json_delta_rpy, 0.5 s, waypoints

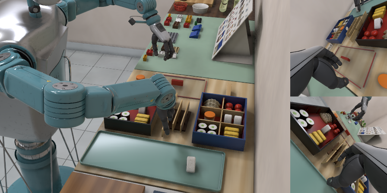R 564 -175 879, 16 -4 -99, 11 99 -2, 39, tips 15 10 125, 15 83 125, 6 44 74. L 529 259 912, 0 0 -100, -77 64 0, 40, tips 15 -20 124, 21 -74 125, 4 -74 125. Base. Camera 550 -1079 1590, -6 83 -55, 100 6 -1

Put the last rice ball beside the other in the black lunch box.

{"right": {"position": {"x": 71.6, "y": -120.5, "z": -10.7}, "rotation": {"roll": 1.1, "pitch": -0.4, "yaw": 3.5}, "thumb": {"thumb_x": 0.1, "thumb_y": 0.1, "thumb_z": 0.0}, "index": {"index_x": 0.0, "index_y": -0.3, "index_z": 0.0}, "middle": {"middle_x": 0.0, "middle_y": 0.0, "middle_z": 0.1}}, "left": {"position": {"x": 0.2, "y": 0.2, "z": -0.5}, "rotation": {"roll": 0.0, "pitch": 0.1, "yaw": 0.0}, "thumb": {"thumb_x": 0.1, "thumb_y": 1.0, "thumb_z": 0.1}, "index": {"index_x": 0.0, "index_y": 0.2, "index_z": 0.0}, "middle": {"middle_x": 0.0, "middle_y": 0.6, "middle_z": -0.1}}, "base": {"forward": 0.0, "left": -0.1, "turn_left": 0.0}}
